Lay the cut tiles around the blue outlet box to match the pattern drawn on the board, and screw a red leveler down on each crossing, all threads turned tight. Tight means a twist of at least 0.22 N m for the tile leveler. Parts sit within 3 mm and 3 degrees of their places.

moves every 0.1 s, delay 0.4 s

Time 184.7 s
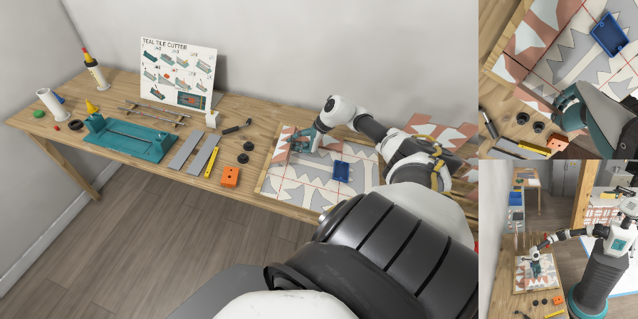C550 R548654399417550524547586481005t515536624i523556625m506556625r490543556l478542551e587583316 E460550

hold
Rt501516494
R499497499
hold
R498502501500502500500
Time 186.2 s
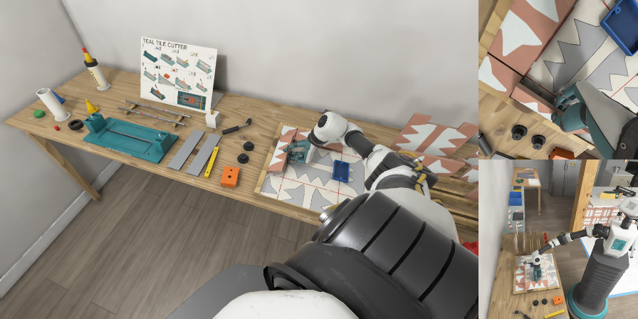C550 R548666399418550528547586482005t515536624i523556625m506556625r490543556l478542551e582593314 E460550

R496498500495500483500t500496501i500506500m500505500r500498506l501498505
R496497500495500483500m500504500r500499504l500499504
R497498500494500483500r500498505l500499503
R496499501494500483500l501498503
R496499501494500483500t500498500i499501500m501501499r500498504
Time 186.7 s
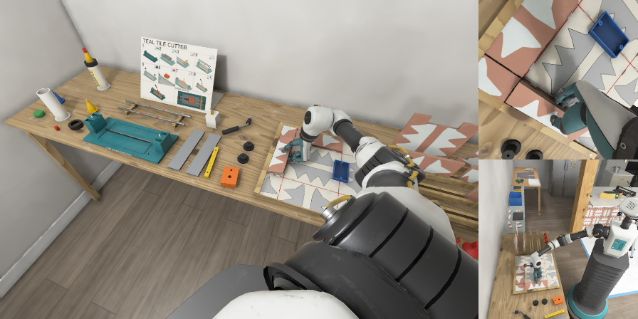C550 R548667399433571522567571476018t515530624i524564625m506563625r490543558l478541551e578593318 E460550

R497498500495500484500r500500502l501499502
R499497499496500487500t500496500i499502500m500502500r500500502l500500501
R501497498496500489500i500502499l500501501
R502498497497500491500t501496500i500503499m499503500
R502498497l501501501
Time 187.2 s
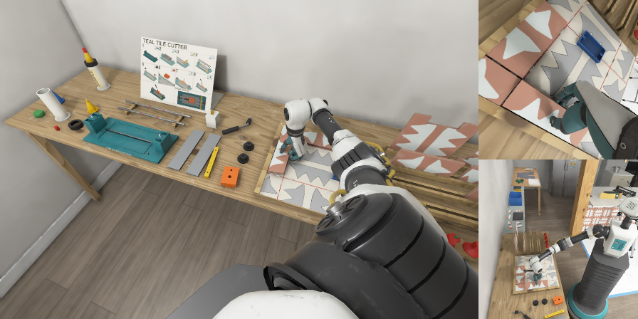C550 R547668399457589515584546470024t514528625i523568626m506567625r490540565l479538557e567595323 E460550

R503497497
R503497498500500499500i501499501l500500501
Rm500499500
R498498499500500502500
R497498500501500504500i500499500
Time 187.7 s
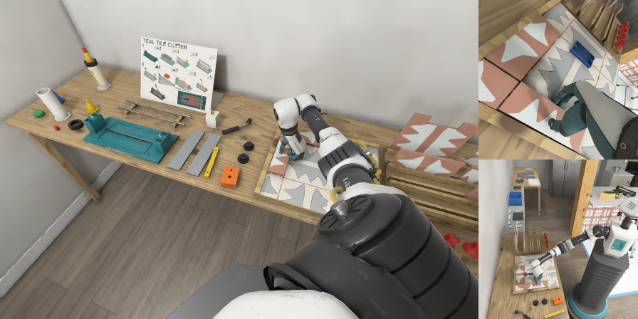C550 R548668399470595510589532468033t515524625i523572625m506571625r490540566l479539559e560597326 E460550

R496498500
R496498500
hold
R498497499m501500500
R504492497501500501500
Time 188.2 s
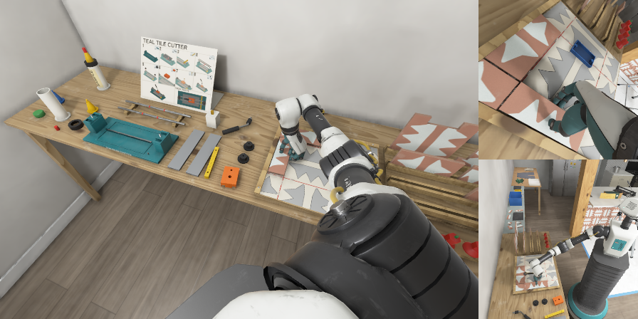C550 R548668399468594511589534469032t515523625i524571626m506570625r490540566l478539560e561596326 E460550

R509484495502500503500
R512473495503500506500
R510464495503500510500
R506455497503500509500
R503450498502500506500
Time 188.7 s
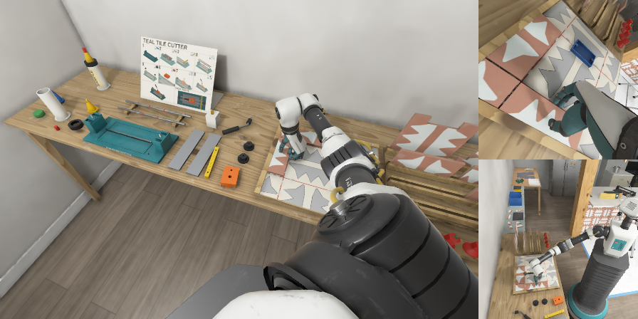C550 R548666399467594512588535469032t515523625i524570626m507571625r490540566l478539560e562596326 E460550

R500455499
R499464498
R499479498
hold
hold
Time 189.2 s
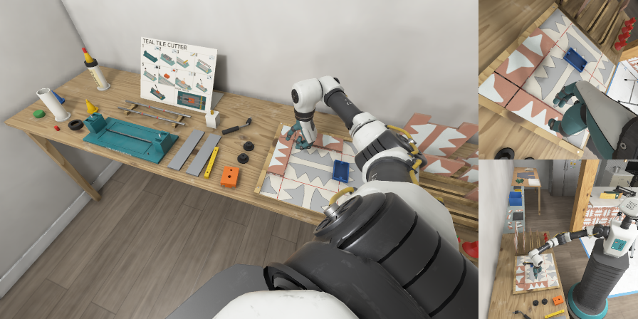C550 R551647398456588516583547471032t515523625i524570626m507571625r490540566l478539560e576586323 E460550

hold
hold
R499498499
R498498500
hold
R499499500
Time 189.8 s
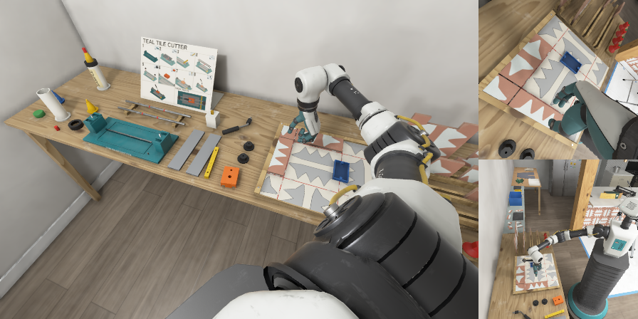C550 R551640398456588515583547471032t515523625i524570626m507571625r490540566l478539560e580581324 E460550

hold
hold
hold
hold
B498499499
B496496498
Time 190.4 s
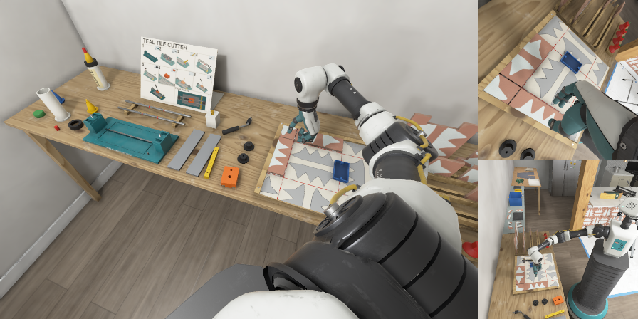C550 R551640398455588515583547471032t515523625i524570626m507571625r490540566l478539560e579581324 E460550

B493494497
B491492496
B489490495
B487488494
B484486493
B482485492
B480483491
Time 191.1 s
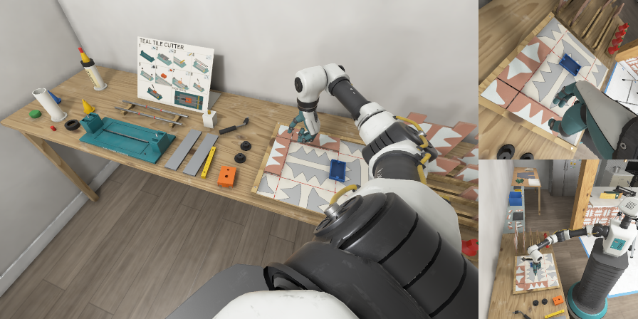C550 R552640398456588515583547471032t515523625i524570626m507571625r490540566l478539560e580581324 E460550

B478482490
B476480489
B474478488
B473477487
B472476487
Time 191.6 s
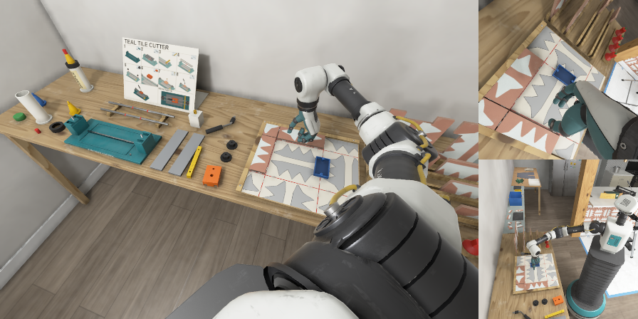C550 R551640398456588515583547471032t515523625i524570626m507571625r490540566l478539560e579581324 E460550

B471475487
B469473486
B468472485
B467472485
B466471484
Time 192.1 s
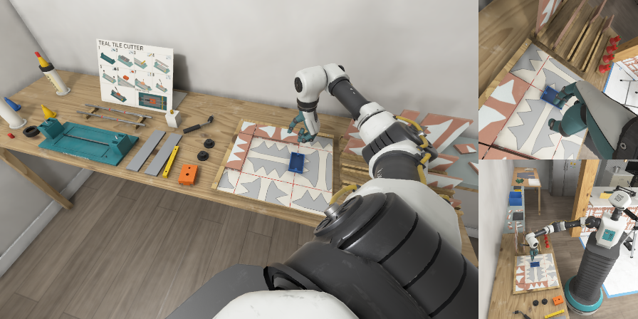C550 R551640398456588515583547471032t515523625i524570626m507571625r490540566l478539560e579581324 E460550

B465471484
B465471484
B464470484
B465470484
B465470484
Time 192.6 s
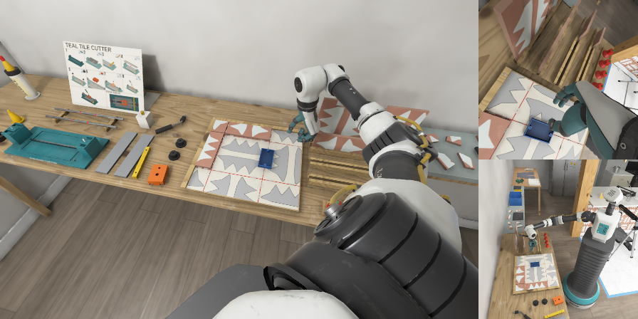C550 R551640398456588515583547471032t515523625i524570626m507571625r490540566l478539560e579581324 E460550

B465470484
B465470484
B466471484
B466472484
B468473485
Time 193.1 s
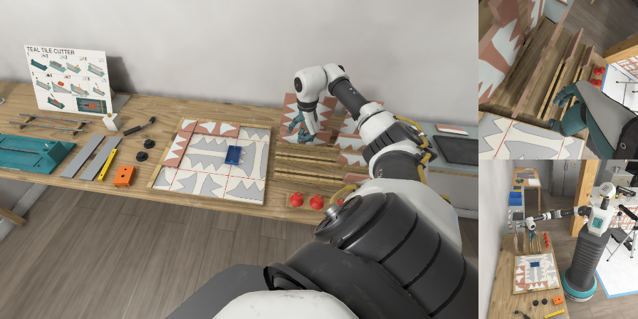C550 R551640398455588515583547471032t515523625i524570626m507571625r490540566l478539560e579581324 E460550

B469473486
B470474487
B471475487
B472476487
B474478488
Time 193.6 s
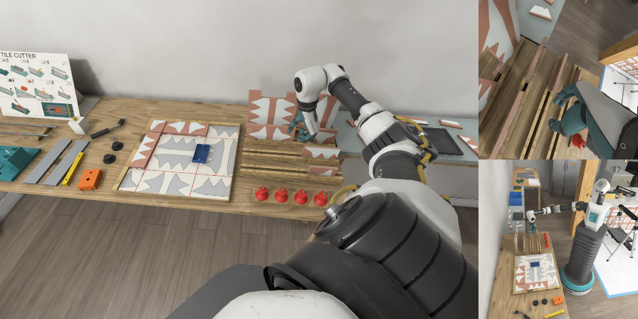C550 R551640398455588515583547471032t515523625i524570626m507571625r490540566l478539560e579581324 E460550

B476479489
B478481490
B479483490
B481484491
B484485492
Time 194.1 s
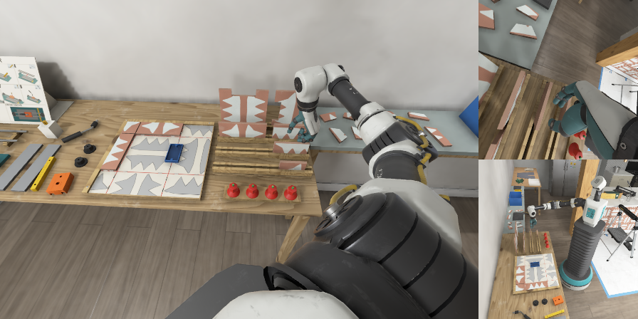C550 R551640398455588515583547471032t515523625i524570626m507571625r490540566l478539560e579581324 E460550

B486487494
B488490495
B490492496
B492494496
B495496497
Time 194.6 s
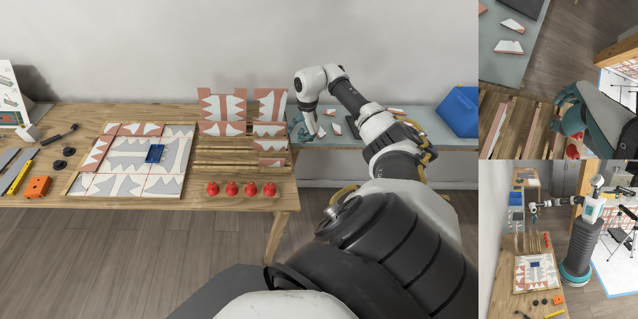C550 R551640398455588515583547471032t515523625i524570626m507571625r490540566l478539560e579581324 E460550

B497498499
hold
hold
hold
hold
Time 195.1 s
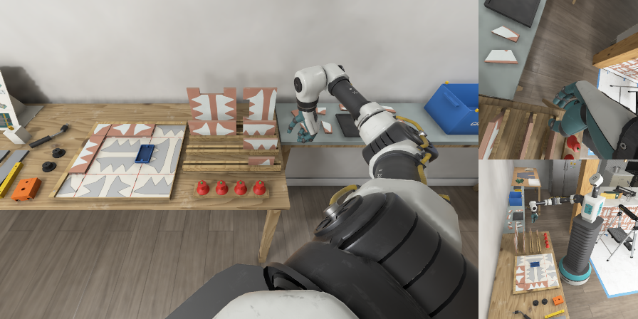C550 R551640398455588515583547471032t515523625i524570626m507571625r490540566l478539560e579581324 E460550

hold
R496500500502492499500t500505500i500495500m500495500
R491501501504482497500
R485503500507471495500t500502500i500498500m499500500
R481503500508464494500t500507498i499496499m499498499r500500499l501500499
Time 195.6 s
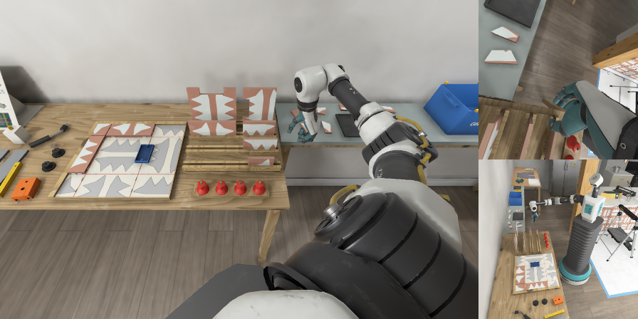C550 R551640398456588515583547471032t515523625i524570626m507571625r490540566l478539560e579581324 E460550

R478504499509460492500t500501500i500499500m500499500r501500500l501500500
R476504497509458491500
R474504494508457490500
R474502493508458490500r499500500
R472502490508457489500r499500500
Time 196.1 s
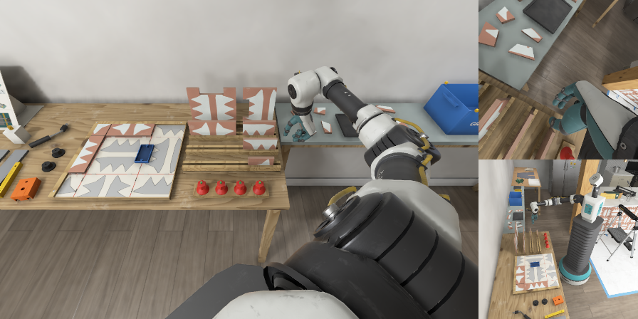C550 R546642399456590507590543505024t515528624i524566625m506568625r490540566l478539559e580582322 E460550

R472502488508458488500
R471502485508458488500
R472502484509459488500
R474505484509462488500
R477510485508468490500
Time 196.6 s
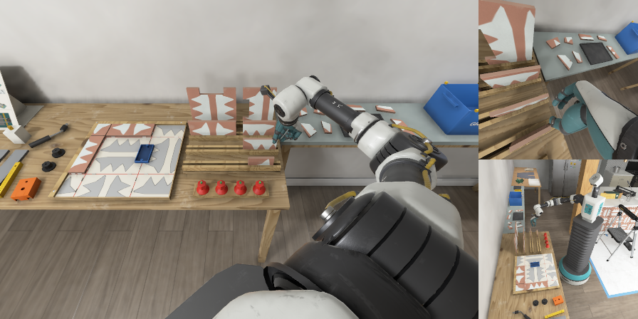C550 R535644396473596493566524571022t515528625i524565626m507566625r490540566l479539559e583584319 E460550

R484516489505479493500
R492519494502490497500
R497513498501497499500
R499505499500499500500
hold
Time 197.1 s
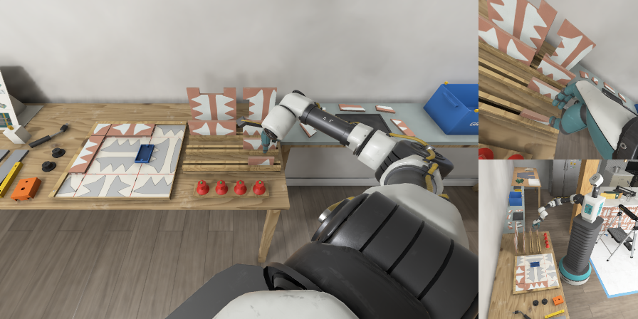C550 R523648389497600498508502600022t515528625i524565626m507566625r490540566l479539559e585587316 E460550

hold
R499498499
hold
R499502499
R499509499
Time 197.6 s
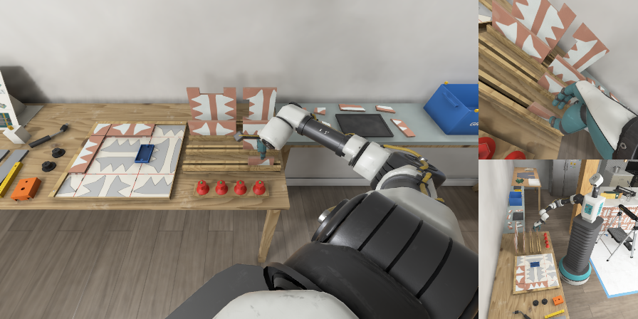C550 R521653387500600500499500600022t515528625i524565626m507566625r490540566l479539559e584591314 E460550

R499515500
R499516500
R499512499t500506500i500494500m500495500
R499506499
R499502499i500494500m500495500
Rt500505500i500494500m500495500
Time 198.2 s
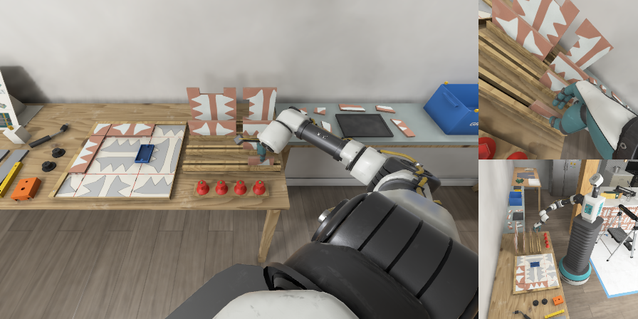C550 R521658387500600499499501600022t515528625i524565626m507566625r490540566l479539559e583594312 E460550

Rt500505500i500494500m500495500
Rt500501500i500493500m500495500
Rt500500499i499499499m500495500
Rt500506498i499495498m500499499
Rt501513496i498494497m499498498r500500498l500501499
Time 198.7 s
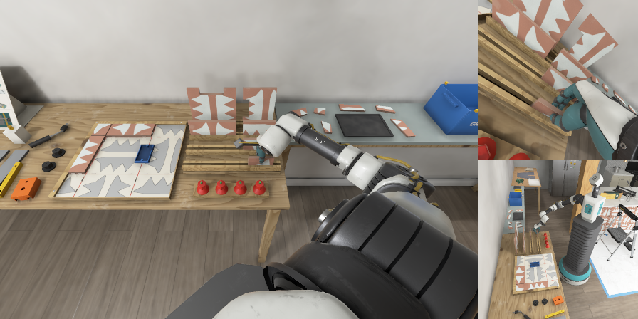C550 R521661387500600500499500600009t515535625i524557626m507559625r490540566l479539559e581597311 E460550

Rt501518494i498492497m499496497r500500497l500500497
Rt501518494i498491497m499494497
Rr500500497l501500497
Ri498490497r500500497
R499496499l501501498
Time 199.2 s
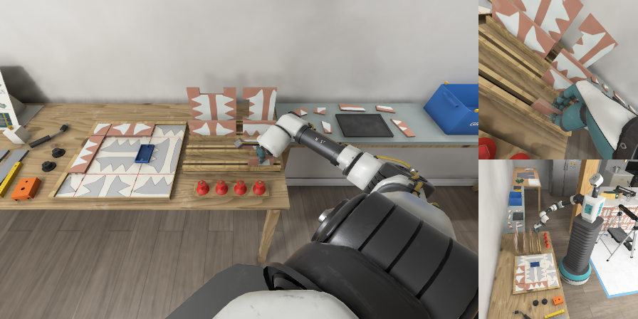C550 R521661387500600500499500600006t515535625i524555626m506556625r490540565l479539559e581597311 E460550

R499488499r500500497l500500498
R499478499
R499469499500501501500i498490496r500501497l500500498
R499465498498503503500
R497470493494510510500
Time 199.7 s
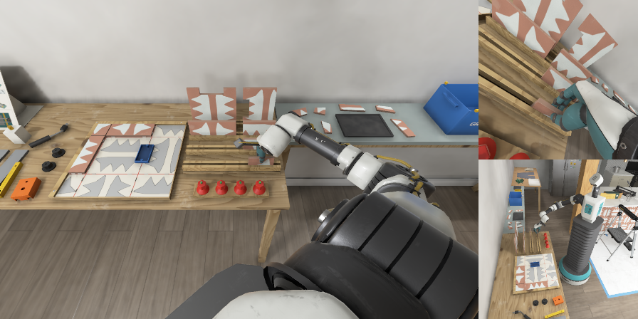C550 R521661387500600500499500600005t515536624i524556627m506556625r490540561l479540555e581597311 E460550

R496477489489518516500m500493497r500501498l500501499
R496483488487523520500
R496484489486525521500
R496487491487526520500t503516495r500501499l500501499
R497489492486526519500
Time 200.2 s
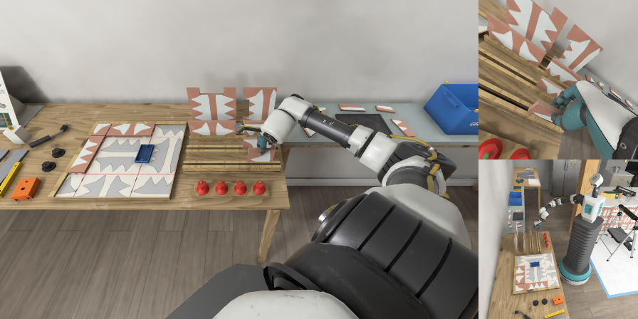C550 R520647385491599495508506600005t514536624i525555626m506557625r490541558l479540552e586586316 E460550

R498492493486527518500
R499495494486527517500
R500500496486527516500
R501503498486528516500
R502508499486529515500
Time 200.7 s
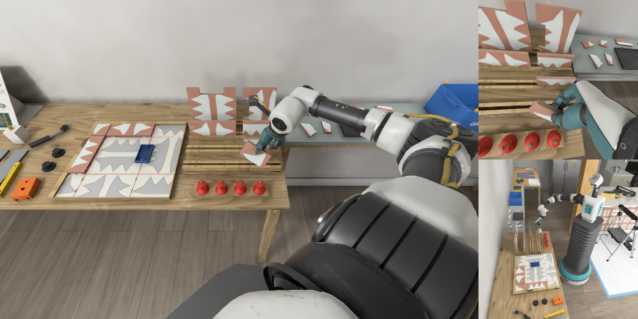C550 R517641380453587485542537583005t514536625i525554626m506557625r490542556l478541551e590573318 E460550

R503512500486529514500
R504516500486528514500
R505518501486528513500
R506520502487528512500
R506522503487528512500
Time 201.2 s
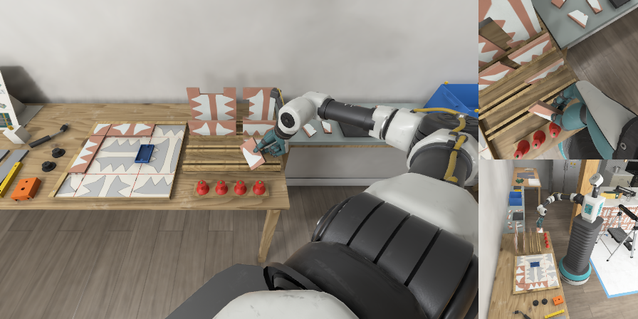C550 R517642380427568496560567543005t514536625i525554626m506557625r490542556l478541551e591569318 E460550

R506520503488525510500t504517494m499492496r499501500
R505515503491519508500
R503507501495511504500
R501502500
hold
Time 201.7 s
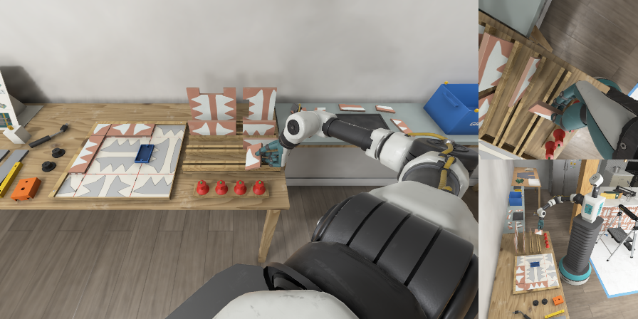C550 R519652382417552521553585496005t514536625i525554626m506557625r490542556l478541551e591580313 E460550

hold
hold
B501501501
B505506503
B511512506
B517519510
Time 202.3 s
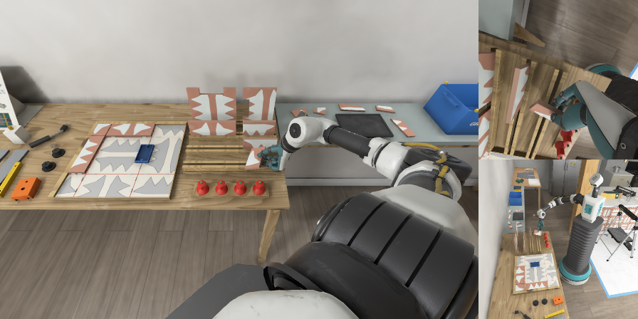C550 R521655383418550529547587483005t515536625i525555626m506557625r490543556l478541551e590585311 E460550

B522526513
Rt504516495i497490496 B527532516
B531537519
B535542521
B539547523
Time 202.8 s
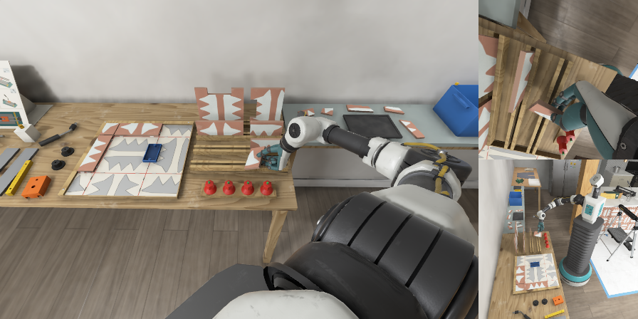C550 R519655383418550528547587484005t515536625i525555626m506557625r490543556l478541551e590585311 E460550

B542550525
R497498500 B544552527
B545554528
B547556529
B546556528
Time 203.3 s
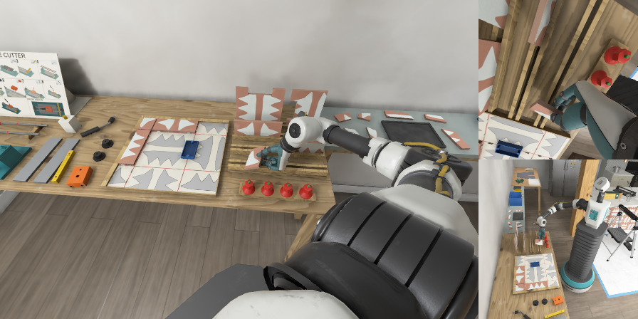C550 R520655383418550528547587484005t515535625i524555626m506556625r490543556l478541551e593585310 E460550

Rm500494497 B546556528
B544554527
B543551526
B541548525
B537544523
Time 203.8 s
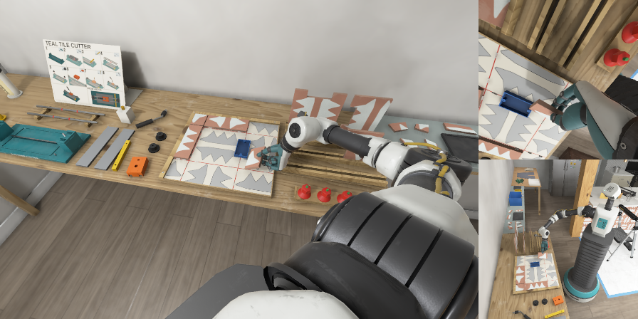C550 R521655383418550528547586483005t515535625i524555626m506556625r490543556l478541551e595585310 E460550

B534540521
B529535517
B525529514
B519523512
B514516509
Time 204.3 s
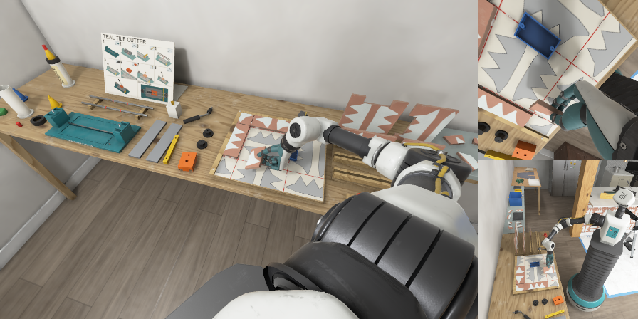C550 R521655383418550528548586483005t515535625i524555626m506556625r490543556l478541551e594585310 E460550

B508510505
hold
hold
R502503499499501501500 B500500500
R500509500497502501500
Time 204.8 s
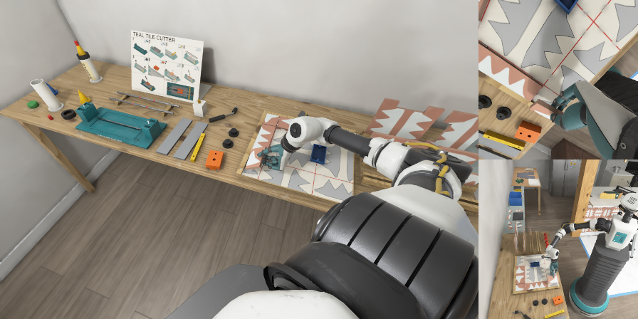C550 R522655384418550529548586483005t515535625i524555626m506556625r490543556l478541551e592585311 E460550

R497513500496503502500t502517495m500494498
R496513499496502502500
R498509499
R500502499499501500500
hold
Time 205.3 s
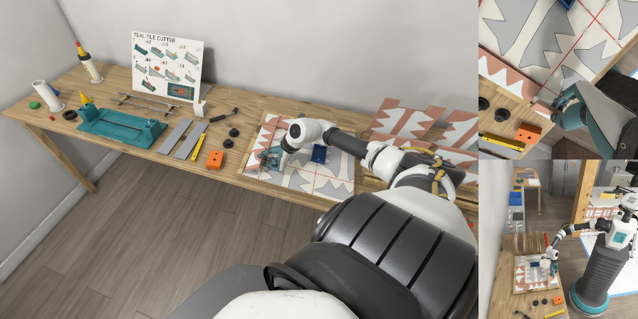C550 R521658384418550529546587480005t515535625i524555626m506556625r490543556l478541551e588588311 E460550

R500498499
hold
R497500501500498500500
R495504502500496500500
R495507502500496500500
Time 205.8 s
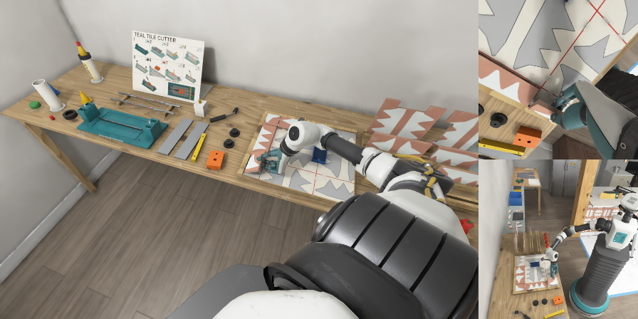C550 R521661384418550529544586477005t515536625i524555626m507557625r490543556l478541551e586592310 E460550

R496507501
R499506500
R501506498t504517494m499493496
R501504498499499497500t502509497i499495498m499496498
R499501499498499491500t499500500i500499500m500501500
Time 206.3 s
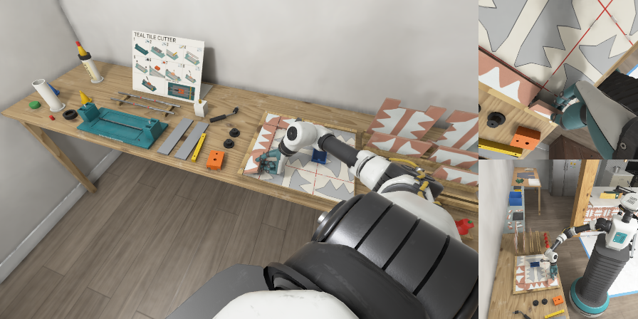C550 R520664384417550525545587479005t515536625i524555626m507557625r490543556l478541551e584595310 E460550

R497499500497499487500t499497500i500502500m500502500
R496499501496499485500t500495500i500503500m501504500
R496498501496499484500t500492499i500510499m500508499r500499502l500499501
R496498501496499483500t500495500i499511500m500507500r500500504l501497503
R496498500496500482500t500498500i499508499m499504500r500499503l501498505
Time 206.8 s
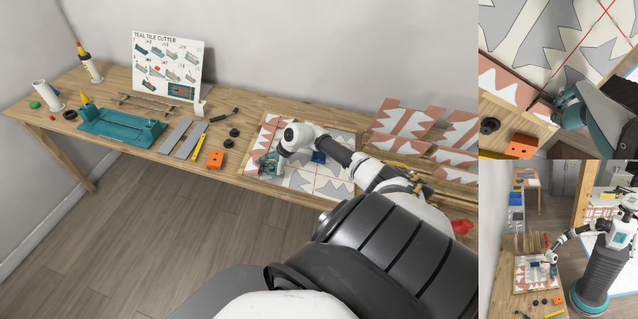C550 R520667384421556523552583478008t515535625i525556627m507558626r490543556l478541551e581598311 E460550

R496499500496500482500i499501499m499502500r500498506
R496499501496500482500i500497499
R496499501496500483500i500497500r500499505l500500502
R496498500496500484500t500499500i500499500m500502500r500500502
R498498499496500485500i499500500m500501500r500500502l500500502
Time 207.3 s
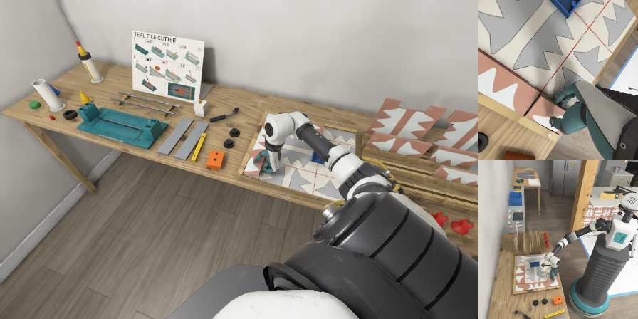C550 R519668384440578518573563474024t515528625i524568626m507566625r490542560l478539555e571602315 E460550

R500498499497500487500t500497500i499503500m500501500l501500502
R501498499497500490500
R501498498498500494500t500495500i500505500m500503500l501500501
R503498498499500497500i500503500
R503498498t500498500i500501500
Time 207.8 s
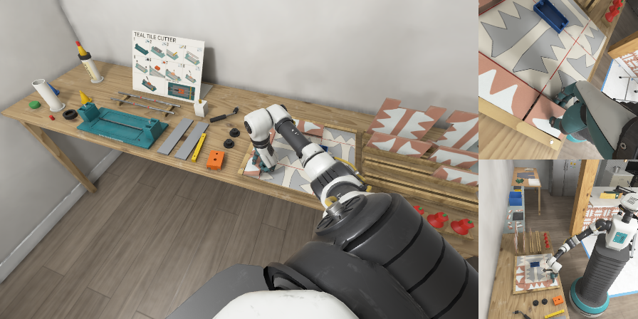C550 R519668385463592512587539470025t515528625i524566625m506568625r490540565l478539558e557607319 E460550

hold
R499498498
R498498499501500502500
R496498500501500503500
R496498500
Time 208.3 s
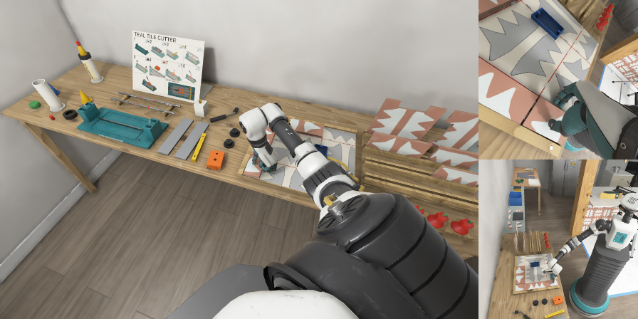C550 R520668384470595510590531470033t514523625i523571626m506571625r490540566l479539559e553607320 E460550

R496498500
hold
R501495498501500501500
R506490497501500502500i501499500m500499500
R510482496502500504500
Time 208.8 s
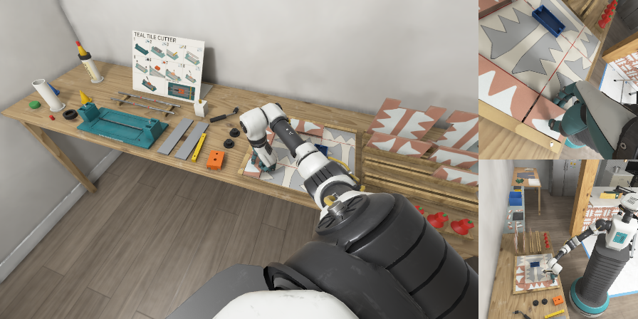C550 R519668384468594510589534470033t515523625i523571626m506571625r490540566l479539559e553607320 E460550

R510476496502500506500
R507473496503500508500
R505474497503500508500
R502481497502500506500
R500490498
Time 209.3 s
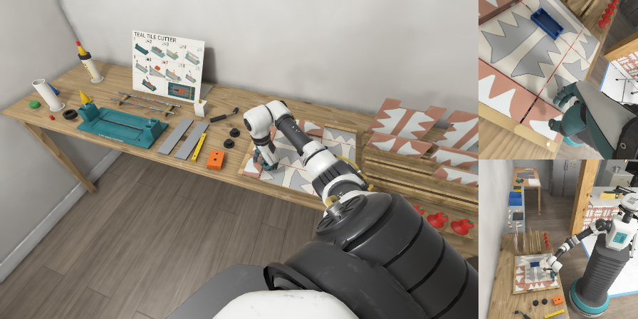C550 R522664384464593512588538471032t515523625i524570626m506570625r490540566l479539559e558606319 E460550

hold
hold
hold
hold
R501499500
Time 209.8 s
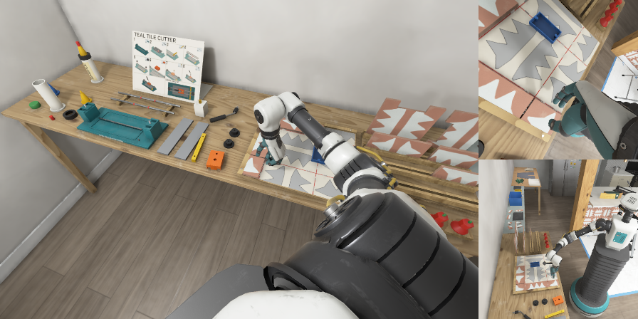C550 R523655383456588515584547472032t515523625i524570626m506570625r490540566l479539559e569600319 E460550

hold
hold
hold
hold
B499498499
B496495498
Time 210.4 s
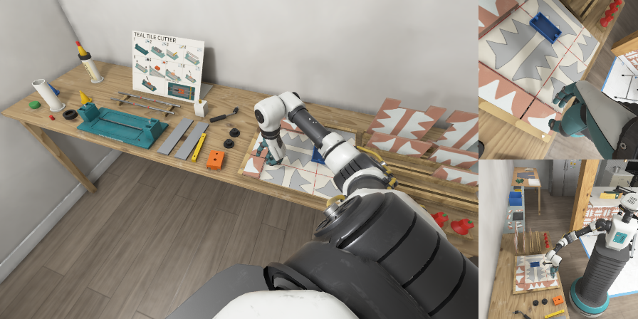C550 R523655383456588515584547472032t515523625i524570626m506570625r490540566l479539559e569599319 E460550

B493491497
B491487496
B489482494
B486479492
B483476491
B481474490
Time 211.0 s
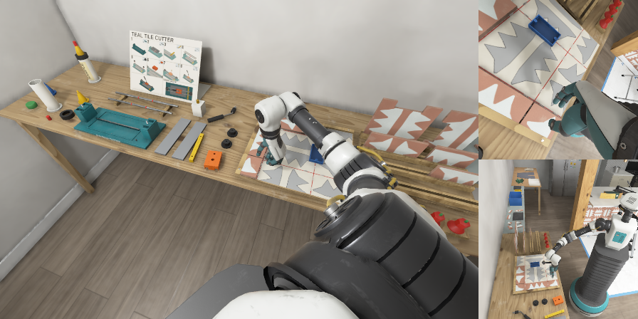C550 R524655384456588515584547472032t515523625i524570626m506570625r490540566l479539559e569599319 E460550

B480471490
B479469489
B477467488
B476466487
B475465487
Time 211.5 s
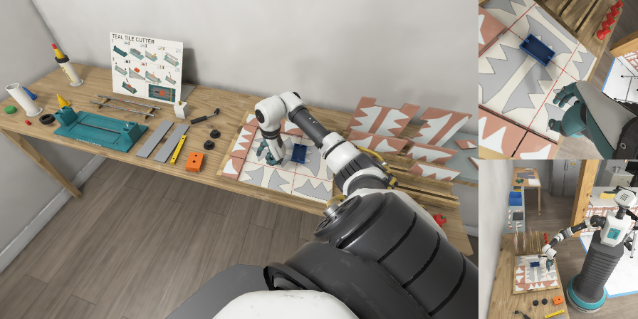C550 R523655383456588515584547472032t515523625i524570626m506570625r490540566l479539559e567599319 E460550

B475464487
B475464487
B475465487
B476466487
B477467488
